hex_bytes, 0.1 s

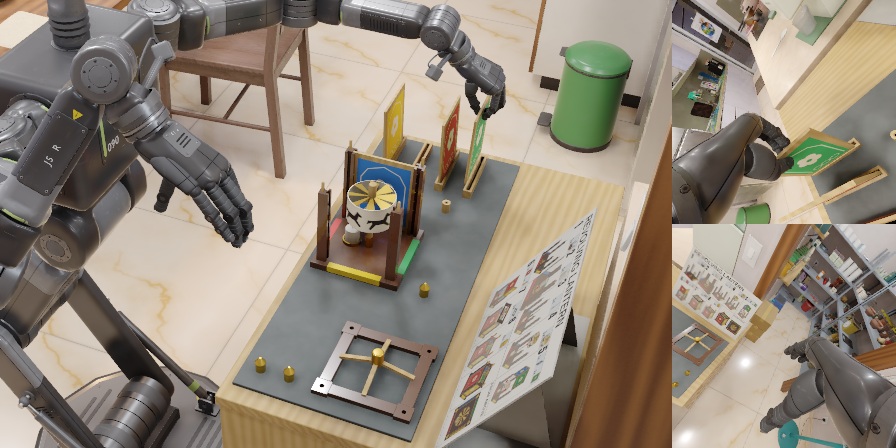R -143 753 912, 0 100 0, 94 0 -35, 96, tips 15 -12 123, 21 106 124, 4 106 125, -13 107 122, -28 104 102. L 349 1088 1692, 9 97 24, -93 0 36, 1, tips 15 -39 124, 24 -55 125, 6 -55 125, -10 -41 58, -22 -41 53. Base. Camera 2119, 2 64 77, 100 -3 0

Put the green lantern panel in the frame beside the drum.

8008008008008008000008008008008008008008008008008008008008008008007F37FB7C5800800800FEA800800800800800800800800800800800800800800800800800800
